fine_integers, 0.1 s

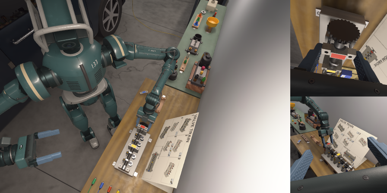R 380 -218 1251, 20 96 -18, 92 -12 38, 110. L 414 180 965, 23 -36 -90, 84 54 0, 63. Base. Camera 687 -89 1903, -40 36 -84, 55 83 9
37973,-21774,125116,-12962,-15691,-15081,11000,41357,17997,96504,13100,23999,-2998,6309,0,0,0

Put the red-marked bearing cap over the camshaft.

37971,-21778,125114,-12961,-15691,-15081,11000,41356,17997,95904,13093,23997,-2994,5313,5,2,0
